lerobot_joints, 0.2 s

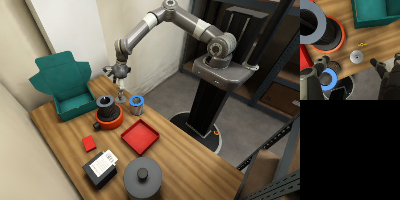R joints 87 72 77 104 114 -72 -35, 564 -355 166, 25 -11 -96, -31 -95 2, 124, tips 0 -74 176, 30 125 157, 0 73 178, -30 124 157. Torso joints 838. Base. Camera 884 342 811, -46 -52 -72, -76 65 1
{"j1.pos": 87.5, "j2.pos": 72.4, "j3.pos": 77.1, "j4.pos": 104.0, "j5.pos": 114.1, "j6.pos": -72.0, "j7.pos": -35.4, "grip.pos": 81, "thumb_x.pos": 0.0, "thumb_y.pos": -74.3, "thumb_z.pos": 176.3, "index_x.pos": 30.3, "index_y.pos": 124.5, "index_z.pos": 157.0, "middle_x.pos": 0.0, "middle_y.pos": 72.9, "middle_z.pos": 178.1, "ring_x.pos": -30.3, "ring_y.pos": 124.4, "ring_z.pos": 156.9, "t1.pos": 838.2, "forward.pos": 0.0, "left.pos": 0.0, "turn_left.pos": 0.0}

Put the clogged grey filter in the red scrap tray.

{"j1.pos": 89.1, "j2.pos": 68.8, "j3.pos": 80.5, "j4.pos": 110.9, "j5.pos": 106.9, "j6.pos": -66.9, "j7.pos": -26.1, "grip.pos": 82, "thumb_x.pos": 0.0, "thumb_y.pos": -75.6, "thumb_z.pos": 176.2, "index_x.pos": 30.3, "index_y.pos": 124.0, "index_z.pos": 156.9, "middle_x.pos": 0.0, "middle_y.pos": 73.3, "middle_z.pos": 178.6, "ring_x.pos": -30.3, "ring_y.pos": 123.8, "ring_z.pos": 157.6, "t1.pos": 838.7, "forward.pos": 0.1, "left.pos": 0.0, "turn_left.pos": 0.0}
